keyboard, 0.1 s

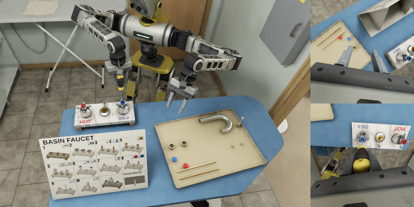R -133 755 768, 0 100 -1, -91 0 -42, 32. L 122 744 608, -28 88 -39, -81 0 58, 50. Base. Camera 1040, 4 76 64, 100 -5 0

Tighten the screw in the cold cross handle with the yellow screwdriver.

R> e11 x10
